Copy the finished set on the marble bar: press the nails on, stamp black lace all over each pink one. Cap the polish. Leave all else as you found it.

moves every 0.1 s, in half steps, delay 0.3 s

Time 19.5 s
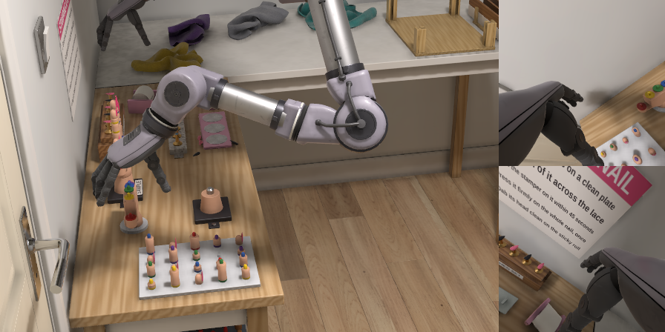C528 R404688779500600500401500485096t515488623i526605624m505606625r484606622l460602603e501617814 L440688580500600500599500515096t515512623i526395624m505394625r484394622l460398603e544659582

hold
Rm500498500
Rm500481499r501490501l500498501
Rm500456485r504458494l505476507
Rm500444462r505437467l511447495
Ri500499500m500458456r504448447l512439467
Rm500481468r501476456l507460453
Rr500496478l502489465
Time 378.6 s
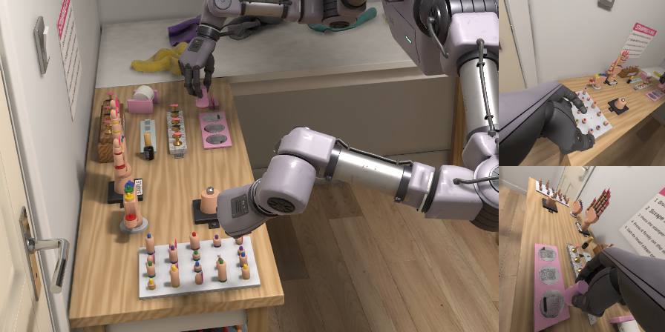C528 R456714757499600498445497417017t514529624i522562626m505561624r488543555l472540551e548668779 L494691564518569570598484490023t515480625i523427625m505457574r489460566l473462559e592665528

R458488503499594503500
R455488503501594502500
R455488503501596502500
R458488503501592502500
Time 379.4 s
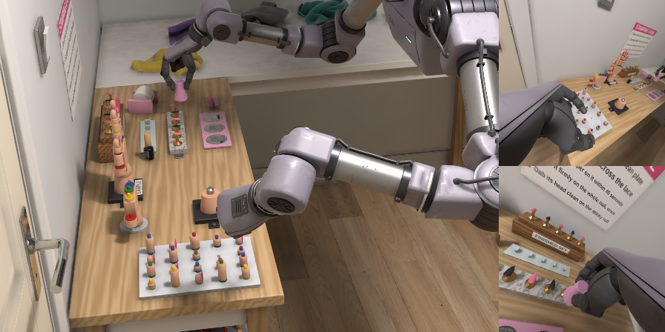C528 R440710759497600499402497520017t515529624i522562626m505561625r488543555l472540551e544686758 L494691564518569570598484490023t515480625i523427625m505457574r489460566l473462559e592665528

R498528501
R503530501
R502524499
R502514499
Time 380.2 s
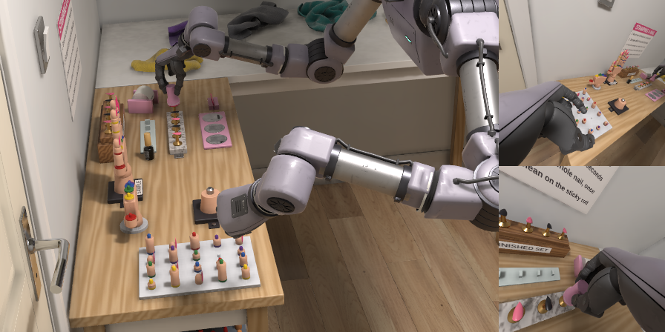C528 R435714759497600501415497553017t515529624i522562625m505560624r488543555l472540551e536691743 L494691564518569570598485490023t515480625i523427625m505457574r489460566l473462559e592664528

hold
hold
R500498500
R494486506
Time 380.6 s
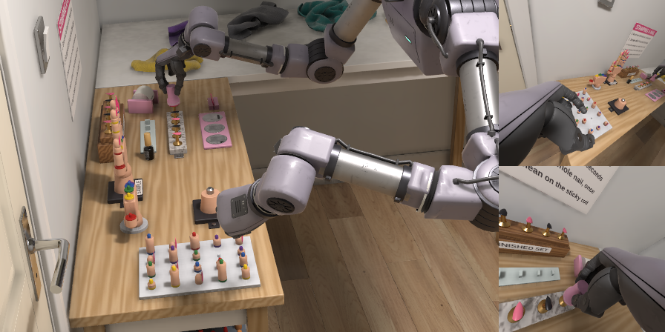C528 R436714759497600501415497553017t515529624i522562625m505561625r488543555l472540551e536691743 L494691564518569570598485490023t515480625i523427625m505457574r489460566l473462559e592665528

R470482529500494500500
R447482551500488500500
R431484565501486502500
R429486569501486502500
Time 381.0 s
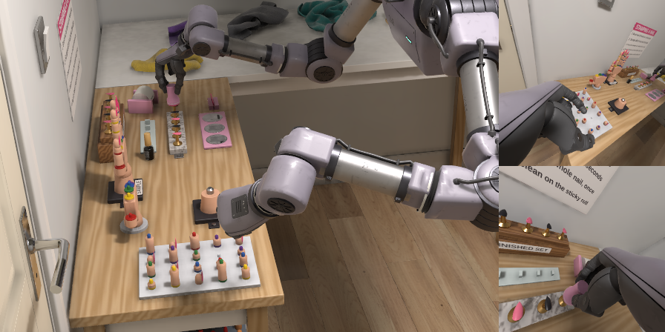C528 R435713759498600501415498553018t514529624i522562625m505561625r488543555l472540551e535690743 L494691564518569570598484490023t515480625i523427625m505457574r489460566l473462559e592665528

R430490568500486500500
R431490565500486500500
R447498551501490502500
R464510534501492502500
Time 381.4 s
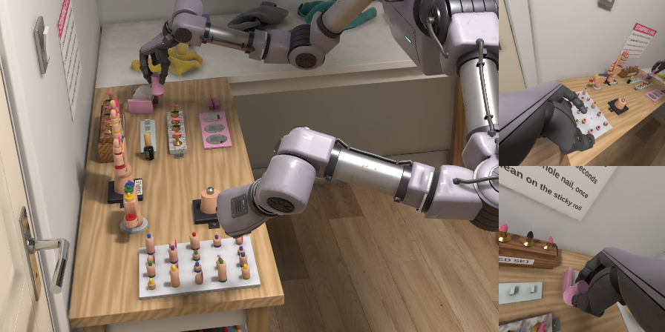C528 R422710771498600501410498545018t514529624i522562625m505561625r488543555l472540551e524681747 L494691564518569570598485490023t515480625i523427625m505457574r489460566l473462559e592664528

R485520513
R497516502
R502498496503500501500
R511482491
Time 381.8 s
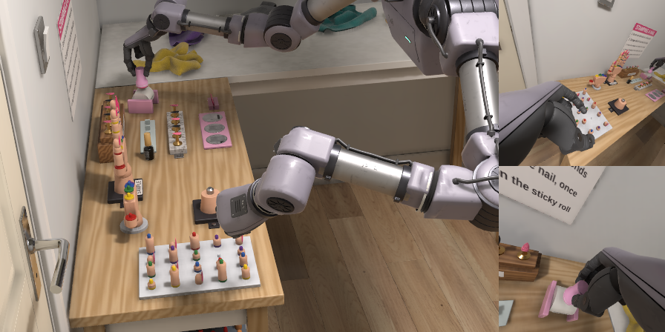C528 R411710782498600500407498537017t514529624i522562625m505561625r488543555l472540551e511669746 L494691564518569570598485490023t515480625i523427625m505457574r489460566l473462559e592665528

R537482472500494500500t506532487i498479491
R564492452500488500500
R583502436500486500500
R587502431500486500500
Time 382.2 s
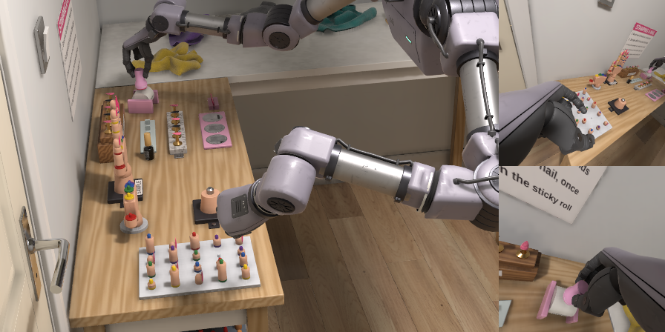C528 R411710782498600501407497537017t514529624i522562625m505561625r488543555l472540551e511670746 L494691564518569570598484490023t515480625i523427625m505457574r489460566l473462559e592665528

R586500432497484499500
R585500435497484499500
R587500431499484498500
R589502430499486498500
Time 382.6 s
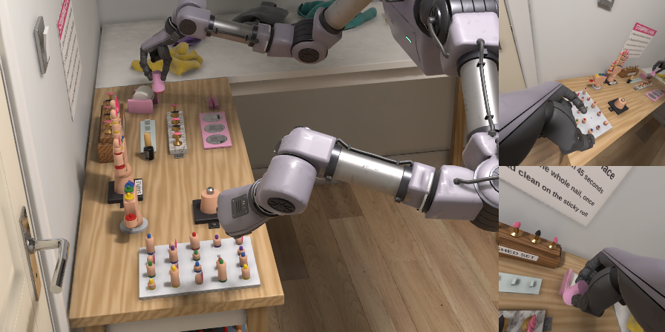C528 R427708770497600502404496528017t515529624i522562625m505561625r488543555l472540551e530682753 L494691564518569570598484490023t515480625i523427625m505457574r489460566l473462559e591665528

R586504432497486499500
R583510436497484499500
R576530440498482497500
R566554446498484497500
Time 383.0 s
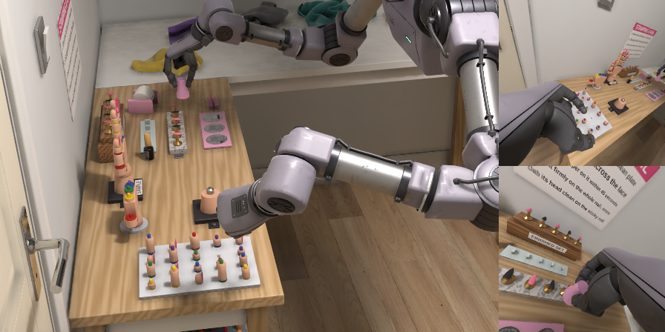C528 R445708756497600502402496518017t515529624i522562625m505561625r488543555l472540551e548687760 L494691564518569570598484490023t515480625i523427625m505457574r489460566l473462559e591665528

R547562461497488499500
R528556480500492500500
R512540493500496500500
R503526498
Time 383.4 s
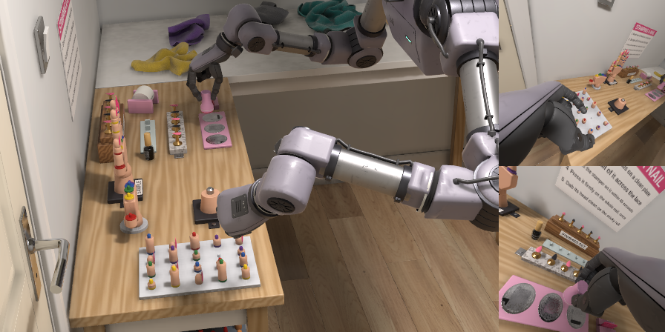C528 R461715744497600501400497506017t515529624i522562625m505561625r488543555l472540551e563690760 L494691564518569570598484490023t515480625i523427625m505457574r489460566l473462559e591665528

R500510500
R502506499499500498500
hold
hold
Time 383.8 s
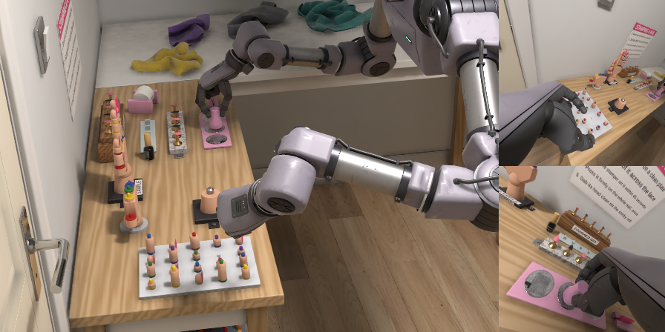C528 R465723741497600500400497503017t515529624i522561625m505560625r488543555l472540551e569693756 L494691564518569570598484490023t515480625i523427625m505457574r489460566l473462559e592664528

hold
R497488499
R490468499
R465440495
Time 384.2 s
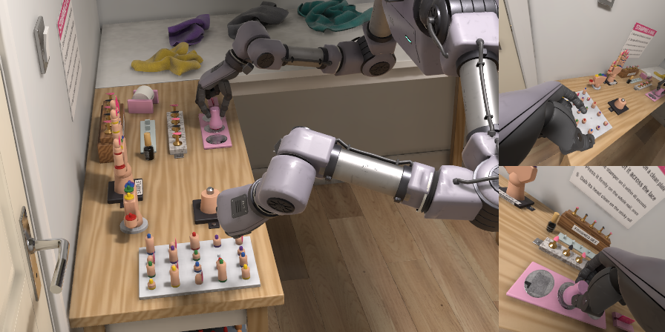C528 R465723741497600500400497503017t515529624i522561625m505560625r488543555l472540551e569693756 L494691564518569570598484490023t515480625i523427625m505457574r489460566l473462559e592665528

R439430494
R411446489
R400472486
R415490484
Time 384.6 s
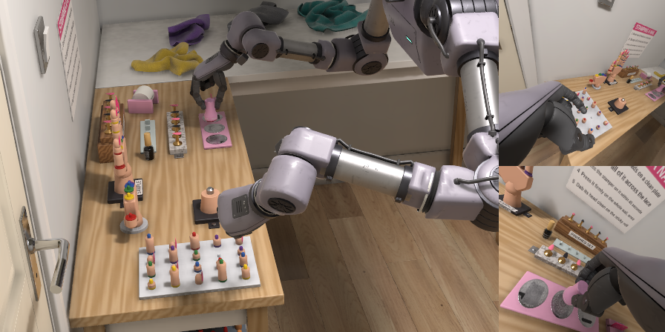C528 R460715741497600500400497503017t515529624i522561625m505560625r488543555l472540551e564692757 L495691564518569570598484490023t515480625i523427625m505457574r489460566l473462559e592665528

R440500488
R470516496
R490526499
R503530501
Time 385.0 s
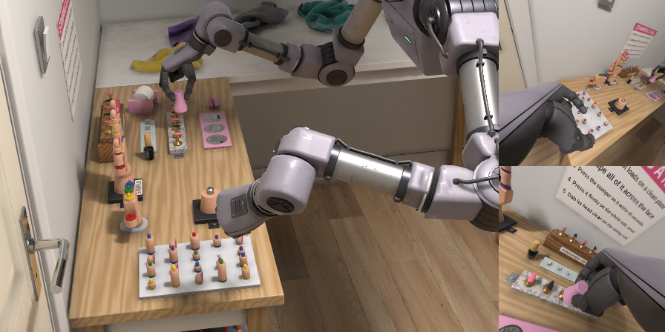C528 R442709738498600499400498503017t515529624i522561625m505560625r488543555l472540551e543694744 L494691564518569570598485490023t515480625i523427625m505457574r489460566l473462559e592665528

R504522500
R503512501
hold
hold
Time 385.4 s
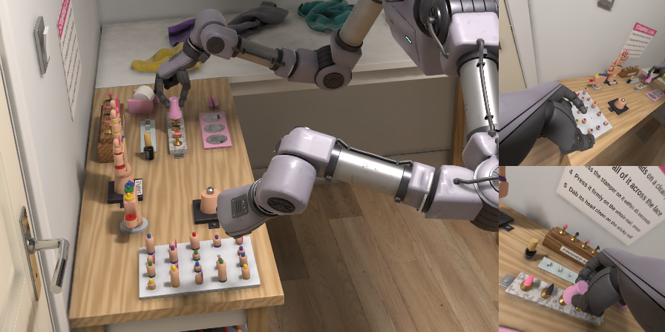C528 R439714737497600500400497503017t515529624i522561625m505560625r488543555l472540551e541694740 L494691564518569570598484490023t515480625i523427625m505457574r489460566l473462559e592665528

hold
hold
R498496504
R492484514
R472482544
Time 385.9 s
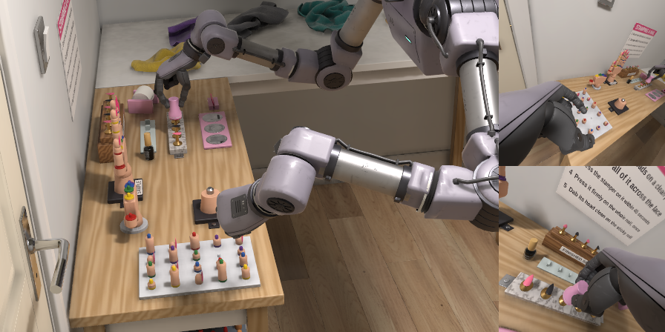C528 R439714737497600500400497503017t515529624i522561625m505560625r488543555l472540551e541695740 L494691564518569570598485490023t515480625i523427625m505457574r489460566l473462559e592665528

R455486574
R443488590
R443490593
R441492594
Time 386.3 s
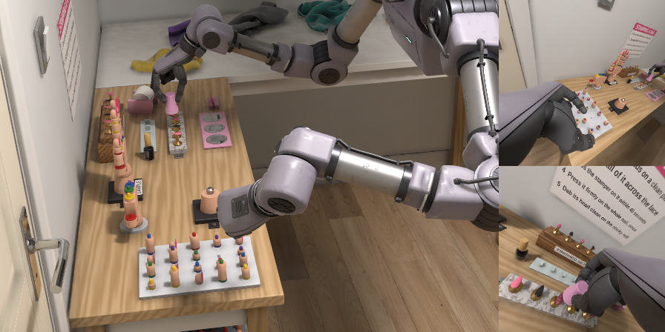C528 R435711743498600500400498503017t515529624i522561625m505560625r488543555l472540551e538692743 L494691564518569570598484490023t515480625i523427625m505457574r489460566l473462559e592665528

R440492597
R440490597
R443492593
R453500575
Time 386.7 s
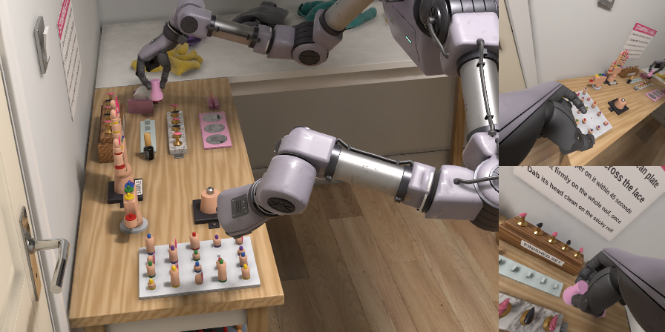C528 R423710763498600499400498502017t515529624i522561625m505560625r488543555l472540551e528682751 L494691564518569570598485490023t515480625i523427625m505457574r489460566l473462559e592664528

R465510555
R482518529
R497518506
R504502495
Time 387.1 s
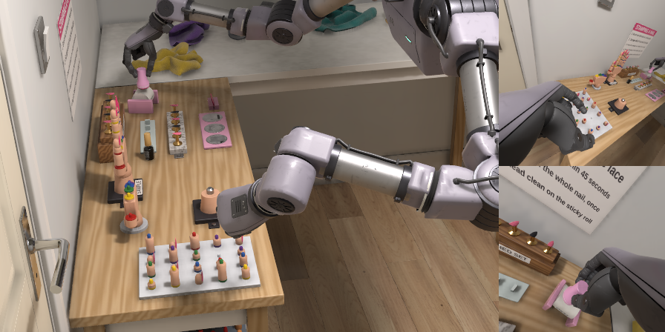C528 R412709781498600499400498503017t515529624i522561625m505560625r488543555l472540551e513668751 L494691564518569570598485490023t515480625i523427625m505457574r489460566l473462559e592664528

R509482488
R531482466501498502500
R556492440501496502500
R575504422499494498500
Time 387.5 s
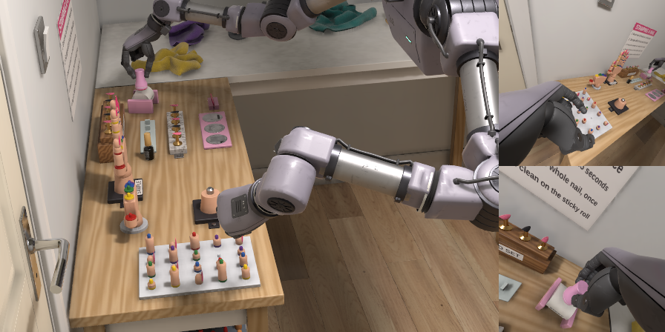C528 R411710782497600500400497503017t515529624i522561625m505560625r488543555l472540551e510664750 L494691564518569570598484490023t515480625i523427625m505457574r489460566l473462559e592665528

R576502420499492498500
R574498420499492498500
R577500421499494498500
R577502421497494499500t505532487i498479491m500489496
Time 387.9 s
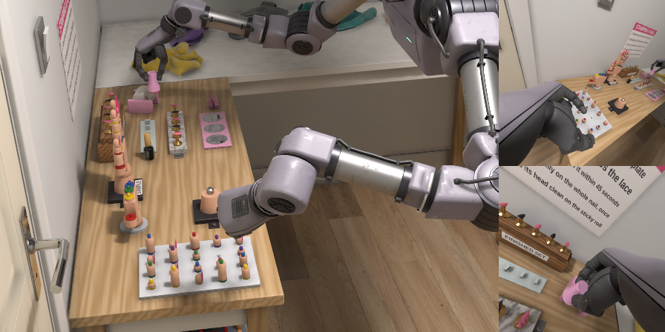C528 R423709770497600500400497500017t515529624i522561625m505560625r488543555l472540551e524676755 L494691564518569570598484490023t515480625i523427625m505457574r489460566l473462559e591665528

R576502420497492499500
R574500420499492498500
R576500420499494498500
R578504419499494498500
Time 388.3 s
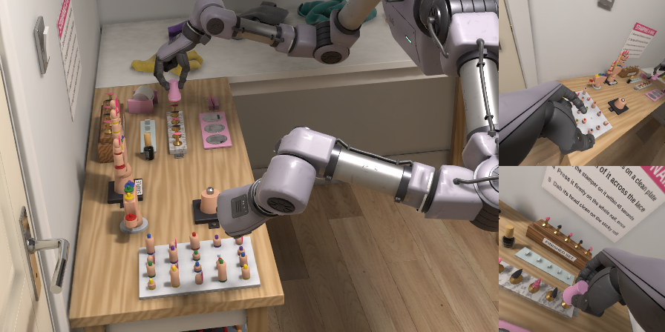C528 R439709753497600500400497495017t515529624i522561625m505560625r488543555l472540551e541684759 L494691564518569570598484490023t515480625i523427625m505457574r489460566l473462559e591665528

R575510422499492498500
R567532427497492499500
R556554438497494499500
R541560458500496500500
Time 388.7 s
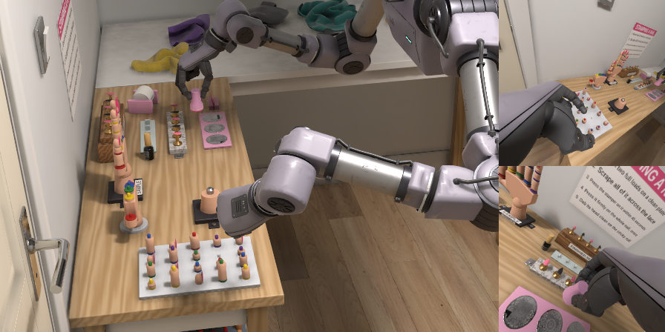C528 R455709737497600501401497490017t515529624i522561625m505560625r488543555l472540551e554691756 L494691564518569570598484490023t515480625i523427625m505457574r489460566l473462559e591665528

R523556475500496500500
R510542490
R503524498
R503510501
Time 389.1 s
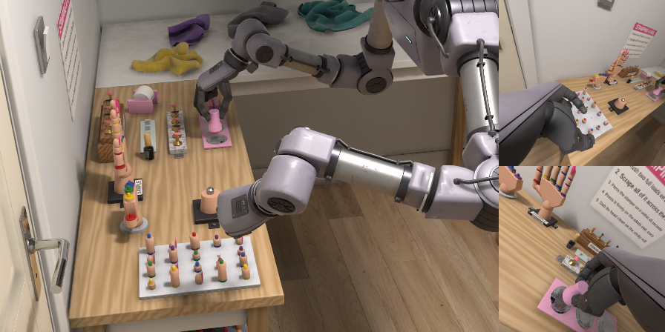C528 R466719725497600500401497486017t515529624i522561625m505560625r488543555l472540551e566700743 L494691564518569570598484490023t515480625i523427625m505457574r489460566l473462559e591665528

R501508502
hold
hold
hold
R498490501
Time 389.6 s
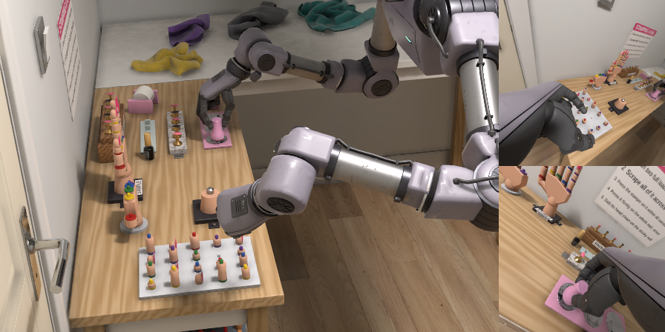C528 R467723725496600499401496485017t515528624i522561625m505560625r488543555l472540551e569701739 L494691564518569570598485490023t515480625i523427625m505457574r489460566l473462559e592665528

R490468499
R466440489
R440426479
R415444468
R403472463
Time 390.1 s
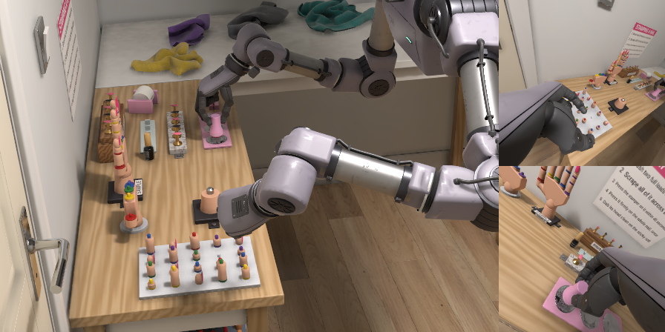C528 R466719724497600500401497486017t515529624i522561625m505560625r488543555l472540551e567701740 L494691564518569570598484490023t515480625i523427625m505457574r489460566l473462559e592665528

R417490467
R443500477
R472516491
R490528499500500500500
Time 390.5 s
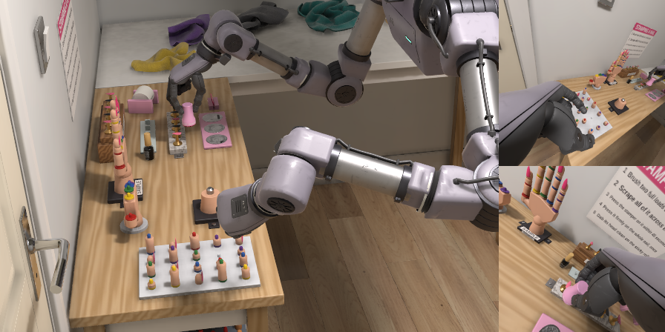C528 R448709717497600499401497485017t515529624i522561625m505560625r488543555l472540551e546700727 L494691564518569570598485490023t515480625i523427625m505457574r489460566l473462559e592665528

R503528501
R504522500
R502512499
hold
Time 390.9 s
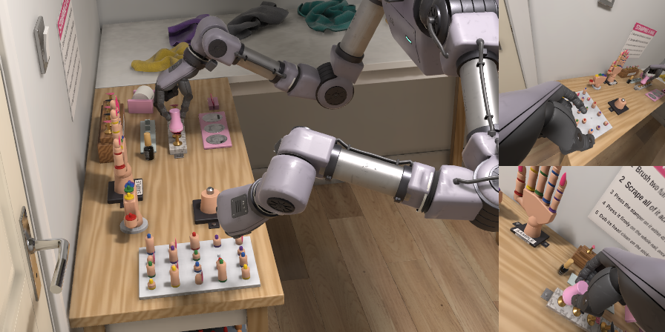C528 R442713716498600499401498485017t515529624i522561625m505560625r488543555l472540551e540699721 L494691564518569570598484490023t515480625i523427625m505457574r489460566l473462559e592665528

hold
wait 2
R500498504
R494486513
R478482542
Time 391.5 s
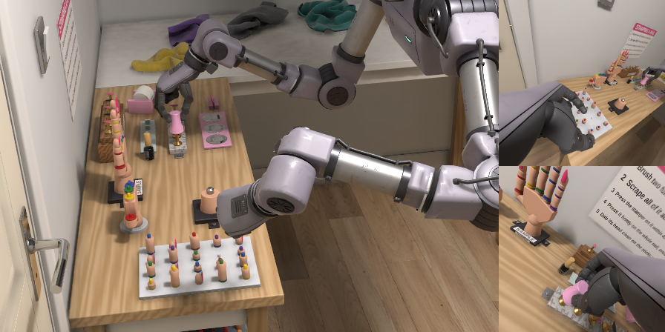C528 R442714716497600499401497485017t515529624i522561625m505560625r488543555l472540551e541699721 L494691564518569570598485490023t515480625i523427625m505457574r489460566l473462559e592665528

R464486574
R458492596
R457494598
R456494597m500488494
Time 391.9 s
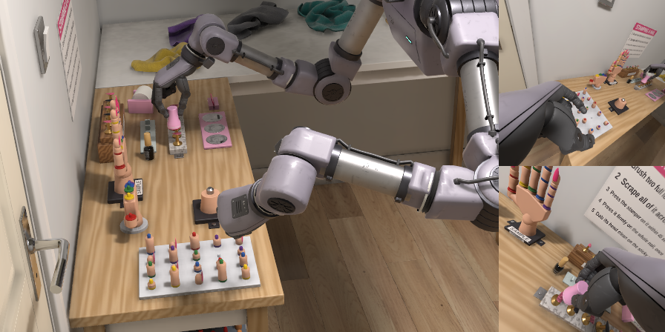C528 R439711721498600499401497485017t515529624i522561625m505560625r488543555l472540551e539697725 L494691564518569570598484490023t515480625i523427625m505457574r489460566l473462559e592665528

R453494599
R455494598
R456494597
R455494598
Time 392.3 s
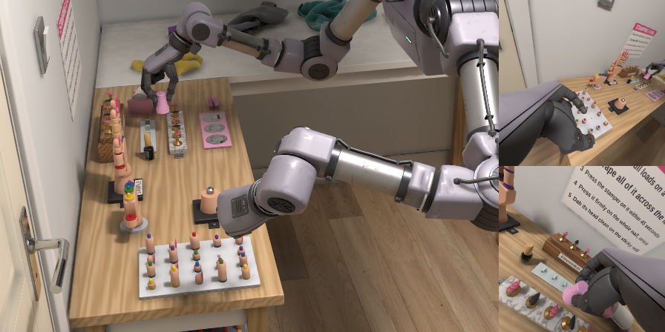C528 R430710742498600499401498485017t515529624i522561625m505560625r488543555l472540551e532689743 L494691564518569570598485490023t515480625i523427625m505457574r489460566l473462559e592664528

R454494596
R455494598
R457496594
R463504576
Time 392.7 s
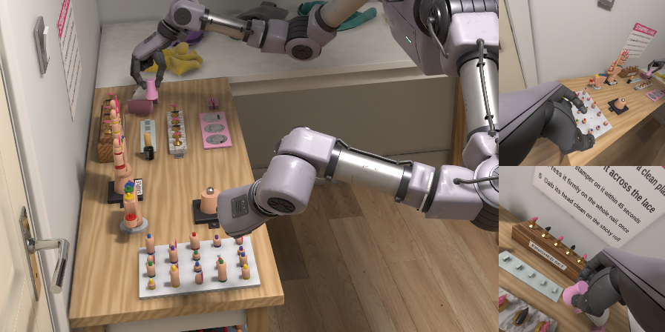C528 R420709763498600499401498485017t515528624i522561625m505560625r488543555l472540551e524678751 L494691564518569570598485490023t515480625i523427625m505457574r489460566l473462559e592664528

R474512552
R489518525
R498518508t504531488m500489495
R506500499
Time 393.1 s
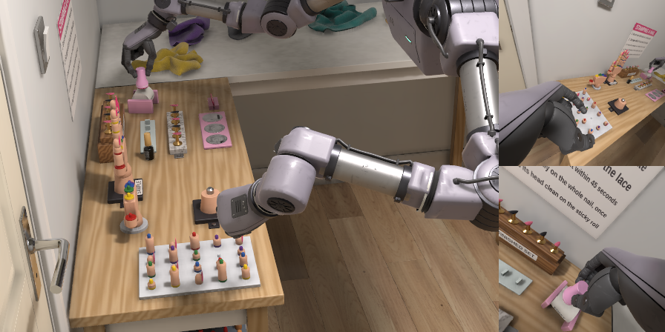C528 R411709781497600498401497485017t515528624i522561625m505560625r488543555l472540551e510663752 L494691564518569570598485490023t515480625i523427625m505457574r489460566l473462559e592664528

R517482502
R549484513
R584494521
R607502522500500500500
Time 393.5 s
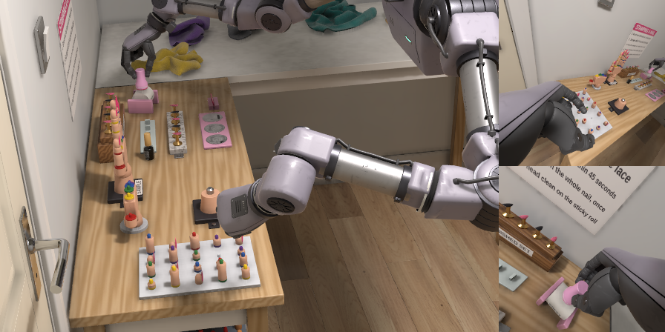C528 R412710783497600499401497485017t515528624i522561625m505560625r488543555l472540551e507659751 L494691564518569570598485490023t515480625i523427625m505457574r489460566l473462559e592665528

R613504520
R607524517
R597546516
R573566511
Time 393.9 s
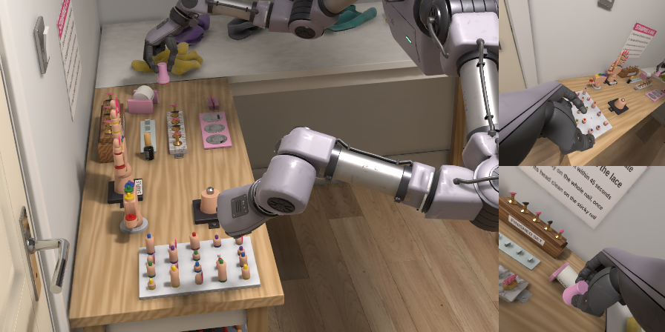C528 R429709787497600500401497486017t515528624i522561625m505560625r488543555l472540551e527669765 L494691564518569570598484490023t515480625i523427625m505457574r489460566l473462559e591664528

R548570507
R523556503
R510540501
R502518499
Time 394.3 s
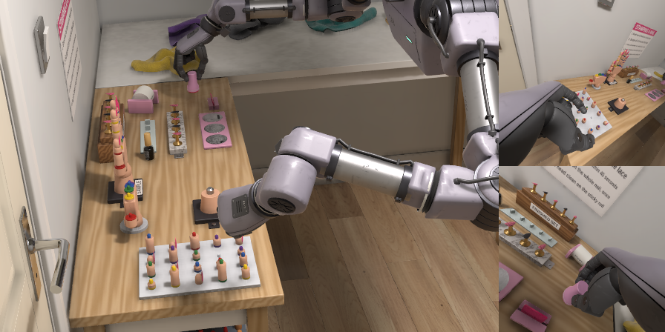C528 R447719790497600500401497486017t515528624i522561625m505560625r488543555l472540551e551665781 L494691564518569570598484490023t515480625i523427625m505457574r489460566l473462559e592664528

hold
hold
hold
hold
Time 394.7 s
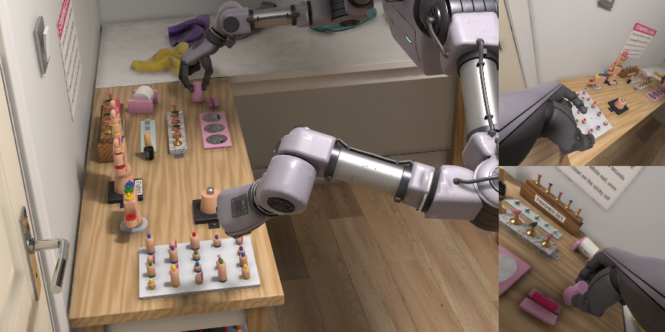C528 R449725791497600499401497486017t514528624i522561625m505560625r488543555l472540551e553668780 L494691564518569570598485490023t515480625i523427625m505457574r489460566l473462559e592664528

R500500500
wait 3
Rt503521494i499485495m500492497
Rt501505499i500496499m500498499
Rt500499500i500501500m500501500
hold
Ri500501500m500501500
Rt500500499i500501500m500501500
Rt500497500i500504500m500504500
Rt500494500i501508500m500509500r500498504l500499503
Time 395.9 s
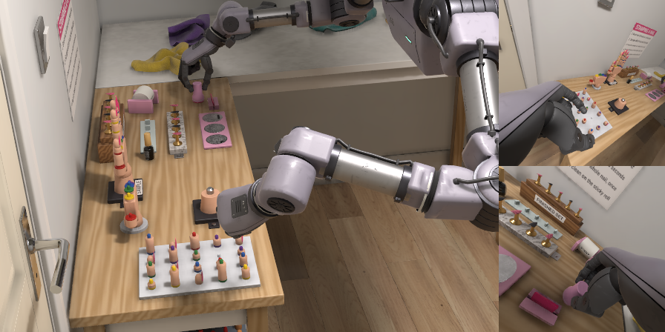C528 R449725791497600499401497486022t514526625i522563625m505562625r488543555l472540551e553668780 L494691564518569570598484490023t515480625i523427625m505457574r489460566l473462559e592665528

Rt501492500i501510500m500512500r500497506l500499504
Rt501493500i501510500m500511500r500498507l500499505
Rr500499506l500499505
Rr500500505l500499504
Rl500499503
